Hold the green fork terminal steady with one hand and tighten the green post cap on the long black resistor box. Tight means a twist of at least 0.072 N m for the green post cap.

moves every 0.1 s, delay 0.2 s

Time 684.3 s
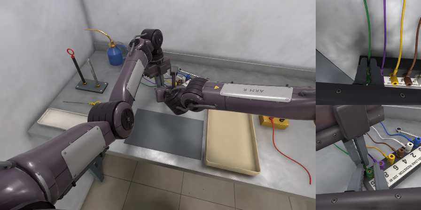C551 R505628380481555581597500523018e581554291 L500633384517596480577500564005e468588309

R499498498500473501500
R499498498500471501500e508493496
R499498499501470500500
R499499498501469500500
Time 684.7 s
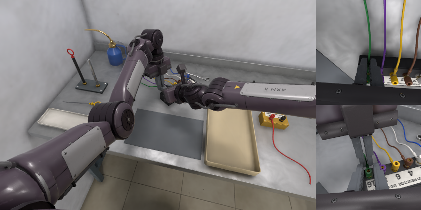C551 R504628380447555565577500563018e586550289 L500633384517596480577500564005e468588309

R499499498500469500500e494513504
R499499498500471500500
R499500498500473500500
R499500497499474500500
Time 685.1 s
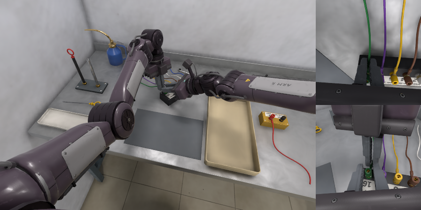C551 R504628379424554535542499591018e584553290 L500634384517597480577500564005e468588309

R499500497499478500500
R499499497500482500494
R499499497500489500500
hold
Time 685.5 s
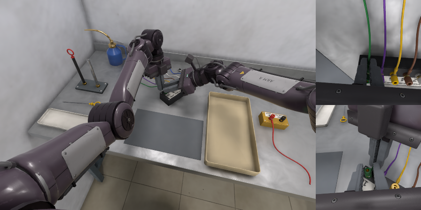C551 R504628379417555510512500599018e574559293 L500634384517596480577500564005e468588308

R500499498
R501499499500501500495
hold
R500499499500501500500
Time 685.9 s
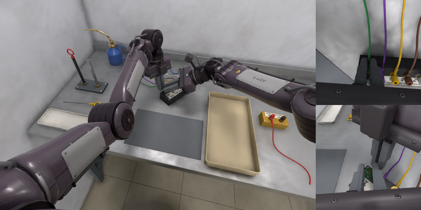C551 R503628379417555509511500599013e572560294 L500634384517597480577500564005e468588308

R500499500501508500500
R500499500501516500500
R501499500500521500500
R501499500500524500500
R501499501500527500500
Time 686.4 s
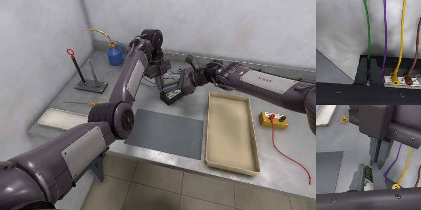C551 R503628379419554522527500596013e580555291 L500634384517596480577500564005e468588309

R501499501500528500500
R500499501500529500500 L500499498
R500499501500530500500
R500499501500530501500
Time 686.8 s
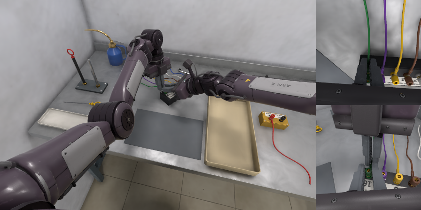C551 R504628380435555553563500577013e588552288 L500634384517596480577500564005e468587309

R500499501500529501500
R500499501500527500500
R500499500500525500500
R499499500500522500500
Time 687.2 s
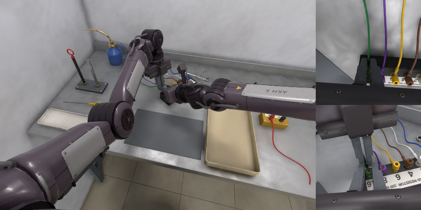C551 R504628380465554576591500542013e585554289 L500634384517597480577500564005e468588309

R499499500500518501510
R499499499500510501505
hold
hold
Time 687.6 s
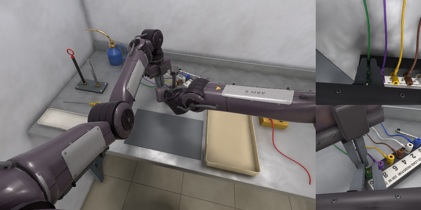C551 R505628380489555583599500513013e578559292 L500634384517597480577500564005e468588308

R500499499500500500500
hold
hold
hold
R500500499500492500500
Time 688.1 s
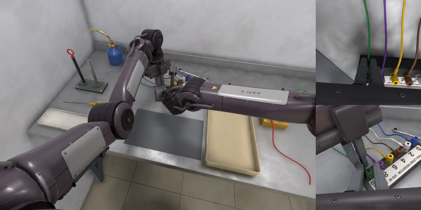C551 R505628380490555583599500512018e578559292 L500634384517596480577500564005e468588309

R499500499500484500500
R500499499500479500500
R500499499500476500500
R500498499500473500500
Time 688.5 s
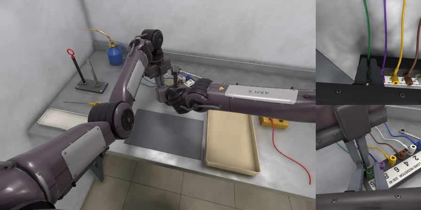C551 R504628381474555579595500531018e583555290 L500634384517596480577500564005e468588309

R500498498500471500500
R499498498500469501500e504497498
R499499498500469501500
R499499498500470500500
